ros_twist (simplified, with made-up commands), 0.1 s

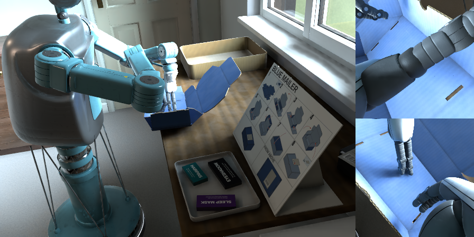R 346 -43 839, -41 -6 -91, 90 12 -41, 82, tips 15 -2 124, 21 95 125, 4 95 125. L 447 134 770, 2 32 -95, 1 95 33, 96, tips 122 -2 32, 27 -143 96, 6 -159 95. Base. Camera 415 -1221 1457, 3 86 -50, 99 -10 -10

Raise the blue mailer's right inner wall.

right_twist: {linear: {x: 0.029, y: -0.008, z: -0.137}, angular: {x: 0.00, y: 0.00, z: 0.00}}
right_gripper: {position: 0.082}
right_thumb: {thumb_x: 0.000, thumb_y: 0.000, thumb_z: 0.000}
right_index: {index_x: 0.000, index_y: 0.000, index_z: 0.000}
right_middle: {middle_x: 0.000, middle_y: 0.000, middle_z: 0.000}
left_twist: {linear: {x: 0.000, y: 0.000, z: 0.000}, angular: {x: 0.00, y: 0.00, z: 0.00}}
left_gripper: {position: 0.096}
left_thumb: {thumb_x: 0.000, thumb_y: 0.000, thumb_z: 0.000}
left_index: {index_x: 0.000, index_y: 0.000, index_z: 0.000}
left_middle: {middle_x: 0.000, middle_y: 0.000, middle_z: 0.000}
cmd_vel: {linear: {x: 0.000, y: 0.000}, angular: {z: 0.00}}
